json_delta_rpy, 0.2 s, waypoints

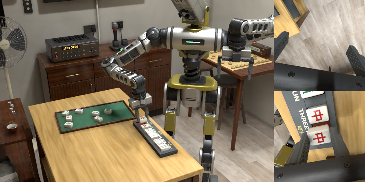R 383 -223 65, -6 9 -99, 58 -81 -11, 38. L 506 197 377, 0 0 -100, 0 100 0, 110. Base. Camera 1840 98 903, -88 -21 -42, -22 97 -2

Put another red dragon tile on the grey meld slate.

{"right": {"position": {"x": 1.7, "y": 0.7, "z": -11.2}, "grip": 0.26}}
